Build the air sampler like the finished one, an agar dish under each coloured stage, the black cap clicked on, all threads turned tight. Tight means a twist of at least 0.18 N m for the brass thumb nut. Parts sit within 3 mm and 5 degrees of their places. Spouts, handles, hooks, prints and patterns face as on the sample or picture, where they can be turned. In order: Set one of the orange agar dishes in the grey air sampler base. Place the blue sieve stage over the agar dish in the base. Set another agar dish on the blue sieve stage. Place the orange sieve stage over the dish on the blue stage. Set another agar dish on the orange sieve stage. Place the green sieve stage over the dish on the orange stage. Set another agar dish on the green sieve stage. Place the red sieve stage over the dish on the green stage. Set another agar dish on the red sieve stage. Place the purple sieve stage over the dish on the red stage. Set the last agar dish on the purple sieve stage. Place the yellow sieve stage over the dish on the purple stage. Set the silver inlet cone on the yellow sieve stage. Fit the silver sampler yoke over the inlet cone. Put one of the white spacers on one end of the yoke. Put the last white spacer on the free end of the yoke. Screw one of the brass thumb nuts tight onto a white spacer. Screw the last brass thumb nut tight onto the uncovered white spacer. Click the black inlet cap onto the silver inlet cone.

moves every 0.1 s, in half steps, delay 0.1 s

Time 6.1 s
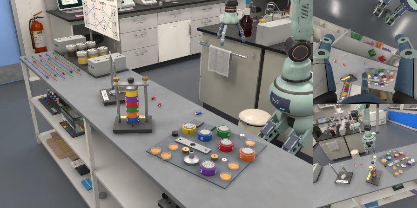C526 R594625691501600500546499411142t500418647i571541647m429541647e678545683

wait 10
R500496500
R500482500e500484500
R500466500e501466501
R499454499e501456501
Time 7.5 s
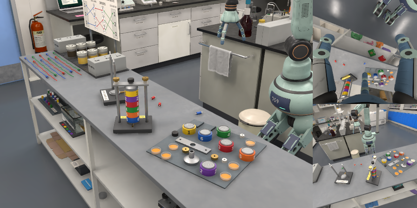C526 R594620691500600500546500411142t500418647i571541647m429541647e678542683

R497448497500500500500e501456501
R497448500e501456501
R500456500e499456501
R500460500e499456501
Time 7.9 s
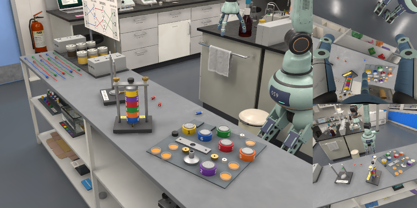C526 R594609691500600500546500411142t500418647i571541647m429541647e679532683

R500460500e500454503
R500462500e500454503
R500466500e499454501
R500480500e494456503
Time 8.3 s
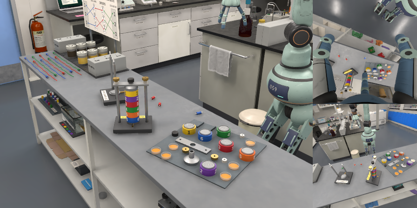C526 R594601691500600500546500411142t500418647i571541647m429541647e678522684

R501496501
hold
hold
hold
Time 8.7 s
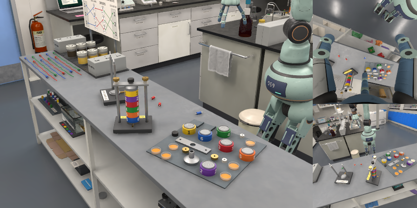C526 R594601691501600500546499411142t500418647i571541647m429541647e678519684

hold
B501500500
B508502500
B520504500
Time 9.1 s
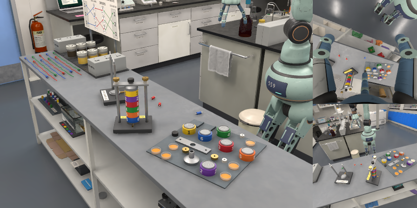C526 R594600691500600500546499411142t500418647i571541647m429541647e678519684

B532507500
B544509499
B552510499
B558511499
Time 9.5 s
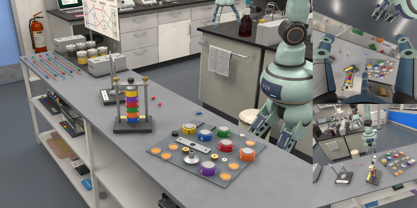C526 R579600680500600500546500411142t500418647i571541647m429541647e663519672

B561513500
B560513500
B557512499
B552510499
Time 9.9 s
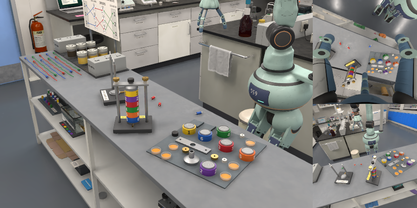C526 R558600662501600500546500411142t500418647i571541647m429541647e642519655

B544509499
B533507500
B521504500
hold
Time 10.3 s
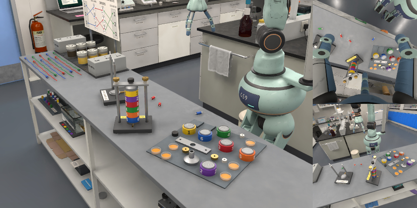C526 R545601652501600500546500411142t500418647i571541647m429541647e630519645

hold
hold
hold
hold
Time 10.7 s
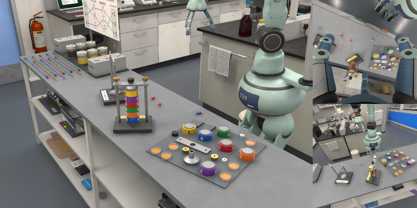C526 R546600653500600500546499411142t500418647i571541647m429541647e630519645

hold
hold
hold
R502506486t500512500i490494500m510494500
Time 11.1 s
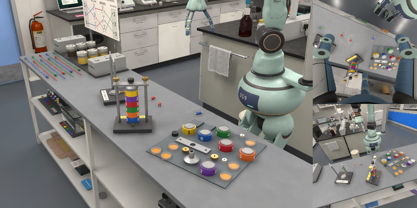C526 R546600653501600500546499411142t500418647i571541647m429541647e630519645

R503514467
R504526446501502501500t500511499i491495499m509495499
R506534429500506503500t500507499i491495499m509495499
R508542415499508501500t500506500i490495500m510495500
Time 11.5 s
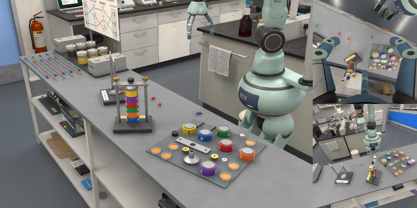C526 R547606642500600501544501410119t500432646i558534647m442534647e630519646

R508544409497510500500t500505500i490494500m510494500
R508546403497512500500t500506500i489494500m511494500
R508546403499512499500t500507500i490494500m510494500
R508546403499512499500t500508500i490494500m510494500
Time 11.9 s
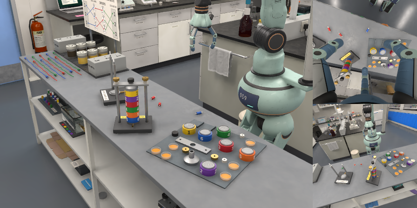C526 R548614625500600501537501407098t500439646i547527647m453527647e627519646

R509546402497512500500t500508500i490494500m510494500
R509546402497514500500t500509500i490494500m510494500
R509546402497514500500t500509500i490494500m510494500
R508546403497512500500t500510500i496497500m504497500
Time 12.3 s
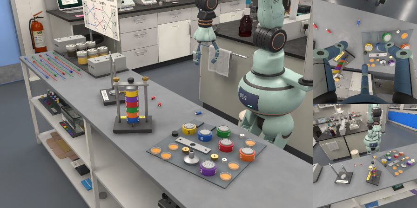C526 R551626601500600501527501404070t500451647i534520647m466520647e616521639

R509546405497512500500t500512500i496497500m504497500
R509546405497514500500t500512500i497498500m503498500
R508546403497514500500t500503499i492496498m508496498
R508548401497512500500t500514496i479488492m521488492
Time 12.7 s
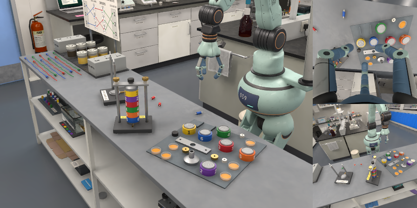C526 R552636580500600501517501402053t500463646i529516646m471516646e606526628

R508548403497512500500t500506499i493497498m507497498
R509546405497514500500t500515496i487493495m513493495
R509546405499514501500t500495502i512507504m488507504
R508548403500512500500
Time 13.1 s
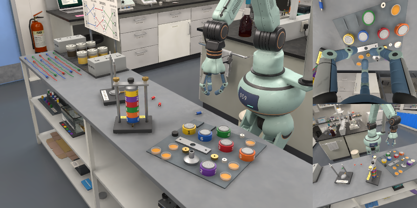C526 R554646559500600501508501400028t500474644i517510642m483510642e600533613

R506548405499512499500t500492503
R506546405497512500500
R509546405497514500500
R510548403497514500500
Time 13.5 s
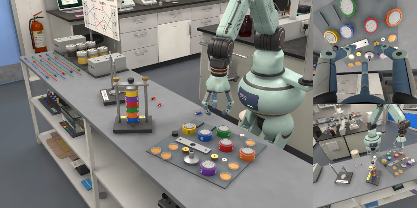C526 R556656538500600501498501400051t500466647i529517646m471517646e595545597

R508548406497512500500
R506548405497512500500
R506548405499512501500
R508548406499512501500
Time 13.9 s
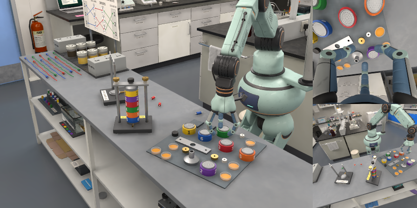C526 R558667518500600501489501401052t500466647i529517646m471517646e594561583

R508550406497512500500
R507548413497512500500
R506542426497510500500
R505532445499508501500
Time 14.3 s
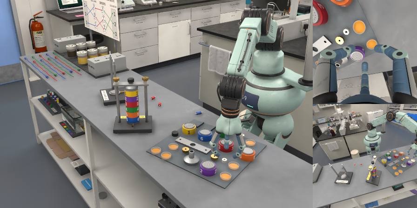C526 R560677499500600500480500402052t500466647i529517646m471517646e594581571

R501524463
R501512482499502499500
R500504494
hold
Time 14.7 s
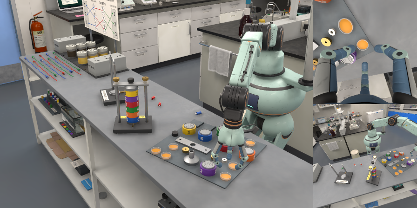C526 R560680494500600500478500402052t500466647i529517646m471517646e594589568

R500500500499500501500
R500500500
hold
R499504501
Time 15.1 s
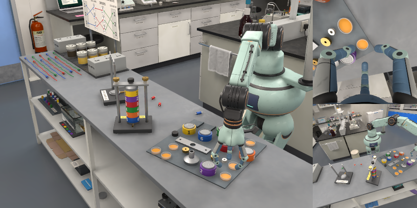C526 R560680494500600500478500402052t500466647i529517646m471517646e594588568

R495524506
R492546512
R493552510
R497544503
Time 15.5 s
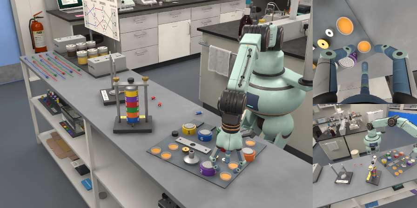C526 R559688496500600500478500402052t500466647i529517646m471517646e593592568

R500534500500500500500
R500528500
R500520500
R500514500
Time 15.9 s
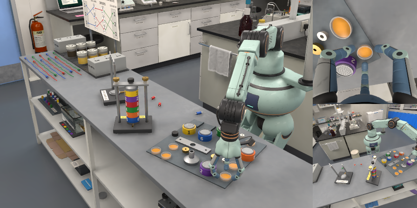C526 R559694496500600500478500402052t500466647i529517646m471517646e593596567

R500510500
R500508500
hold
hold
R500500500t500504500i496498500m504498500
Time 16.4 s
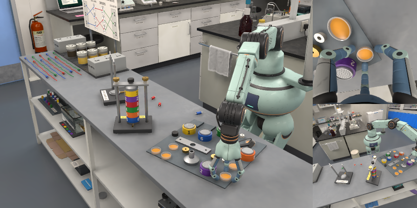C526 R559696496500600500478500402051t500466646i529517646m471517646e593597567

R500496500
Rt500505500
Rt500504500i496498500m504498500
R500498500t500504500i497498500m503498500
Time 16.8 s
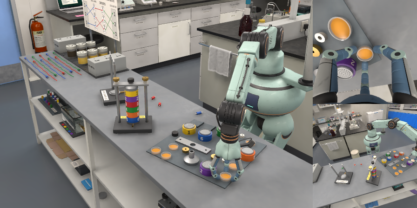C526 R559695496500600500478500402042t500472646i525515646m475515646e593597567

Rt500504500i497498500m503498500
Rt500505500i496498500m504498500
Rt500502499i497498499m503498499
Rt500505498i493496497m507496497
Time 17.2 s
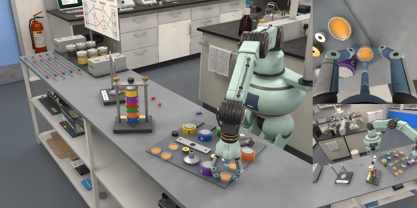C526 R559695496500600500478500402038t500474647i524514647m477514647e593596567

Rt500508496i489493495m511493495
R500498500
R499484501i490495496
R496464504m509494496
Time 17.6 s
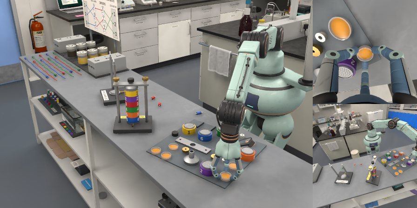C526 R559695496500600500478500402036t500475646i523513646m478513646e593596567

R489444517
R480428533
R468426552
R460428567
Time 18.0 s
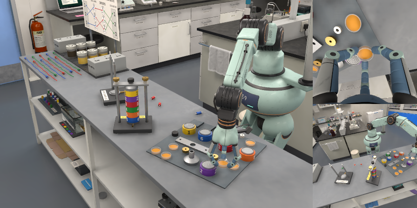C526 R554680503500600499478499402036t500475646i523513646m478513646e591580573

R452434575
R449440581
R447446581
R445450583
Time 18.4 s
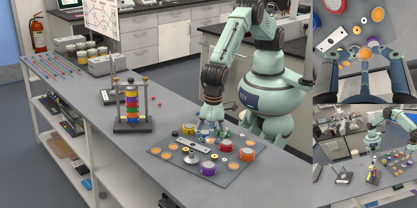C526 R544666520500600499478499402036t500475646i523513646m478513646e587564584

R444452584
R445454583
R445454583
R445454583
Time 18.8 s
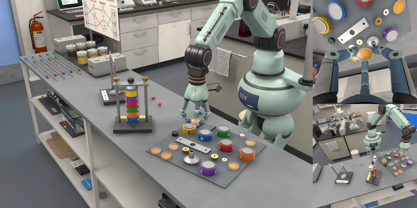C526 R533657536500600499478499402036t500475646i523513646m478513646e584556593

R444452584
R444454584
R444454584
R444454584503500500500
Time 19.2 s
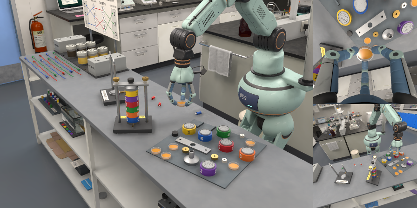C526 R519646557500600499478499402036t500475646i523513646m478513646e581548607

R444454584
R442456586
R444458584
R444460584
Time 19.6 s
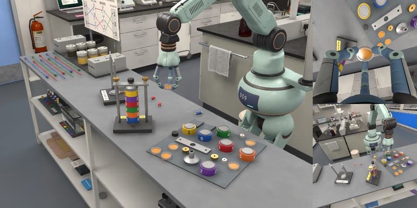C526 R507636576500600500478500402036t500475646i523513646m478513646e578545617

R441460587501502501500
R441466587
R438474587
R437480586
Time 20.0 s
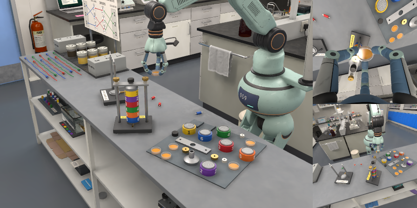C526 R494628595500600500477500403036t500475646i523513646m478513646e573546625

R435486587
R434492589501502501500
R433496590
R433498588
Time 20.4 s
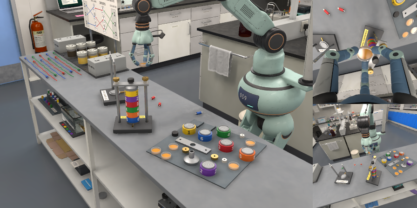C526 R480626614500600500477500403036t500475646i523513646m478513646e564553632

R433498588500502500500
R434498586
R438498584500502503500
R445498574500502506500
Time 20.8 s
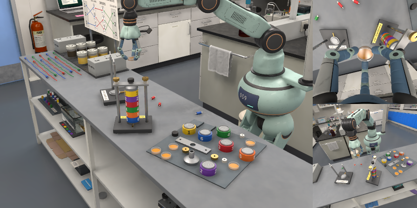C526 R465625633500600499475499403036t500475646i523513646m478513646e552569641

R458498554500500508500
R470500538502500510500
R485498519502500507500
hold
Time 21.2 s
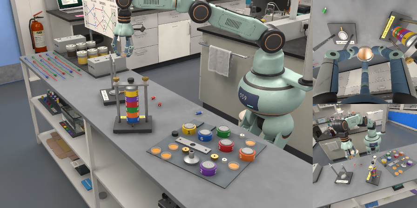C526 R459625642495600500475498403036t500475646i523513646m478513646e548577645

hold
hold
B500498500
B500494500
B501488500
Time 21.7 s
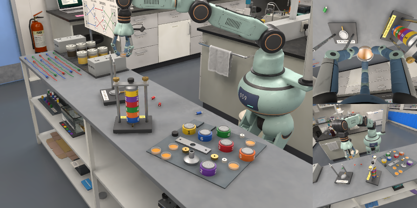C526 R458625642494600500475498403036t500475646i523513646m478513646e547577646

B502482500
B503477500
B503472500
B503469500
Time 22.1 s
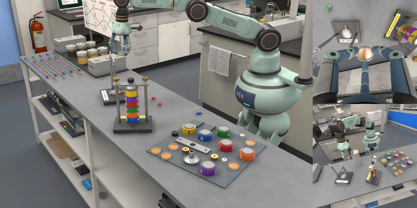C526 R454625650494600500475498403036t500475646i523513646m478513646e542577654

B503467500
B503466500
B504466500
B504467500
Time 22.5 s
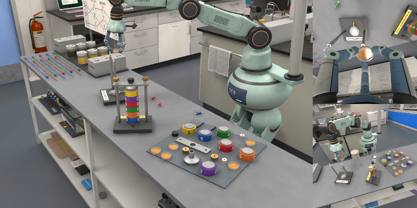C526 R446625662494600500475498403036t500475646i523513646m478513646e534577667

B503470500
B503473500
B502478500
B502483500
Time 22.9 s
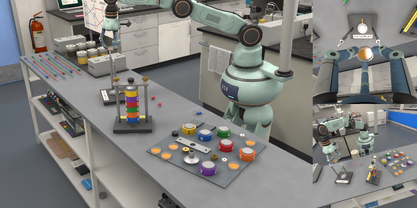C526 R439625673494600500475498403036t500475646i523513646m478513646e527577677

B501489500
Rt500506498i489495496
hold
hold
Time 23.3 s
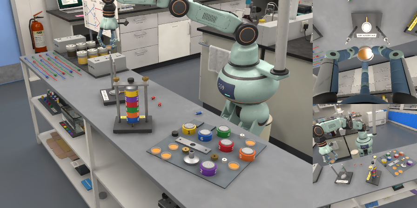C526 R436625677494600500475498403036t500475646i522513646m478513646e526577679

hold
hold
R501514501500500497500
R503530500500500494500
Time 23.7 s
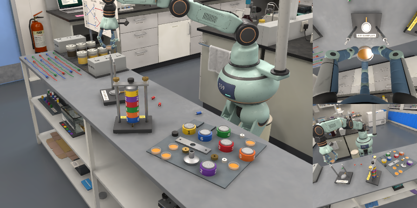C526 R437625676494600500475498403036t500475646i522513646m477513646e526577679

R504552498501500493500
R506568500501500493500
R507584498500500494500
R507594498
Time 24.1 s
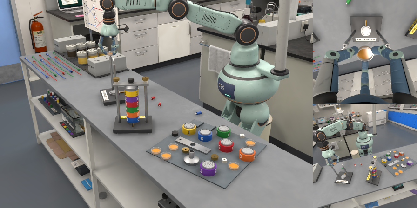C526 R438638676500600500475500403036t500475646i522513646m477513646e525579679

R506598500
R504598498
R501598499
R499594499
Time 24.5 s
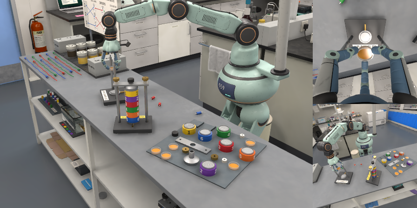C526 R439659676501600500475500403036t500475646i522513646m477513646e524582678

R499588499
R499576499
R500558500
R500538500
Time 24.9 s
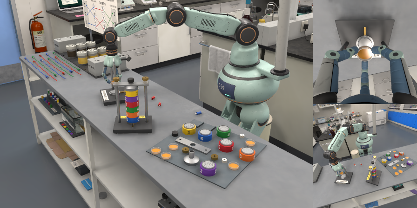C526 R439678676501600500475500403036t500475646i522513646m477513646e521590678

R500518500
hold
hold
R500510500
